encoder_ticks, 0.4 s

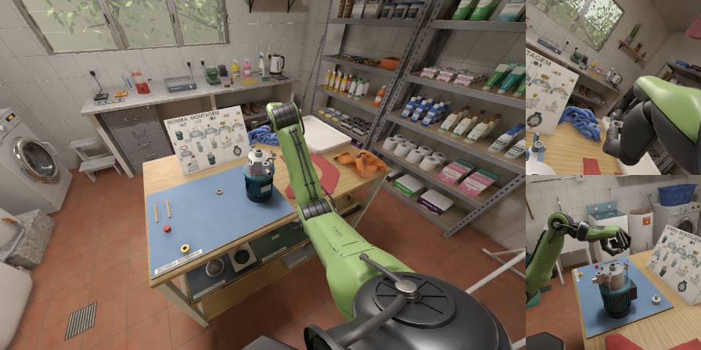R joints 47 23 95 -78 17, 694 -364 342, 46 -20 -87, 79 -35 50, 3, tips 18 33 106, 19 58 108, 7 45 63, -10 44 56. Torso joints 725. Base. Head -27 42. Camera 125 -38 667, 66 -34 -67, -45 -89 0
2577,2307,3134,1160,2241,3,18,33,106,19,58,108,7,45,63,-10,44,56,725,0,0,2048,1741,2524

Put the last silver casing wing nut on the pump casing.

2545,2260,3199,1047,2286,0,18,36,105,20,52,104,7,45,63,-10,44,56,725,0,0,2048,1740,2524
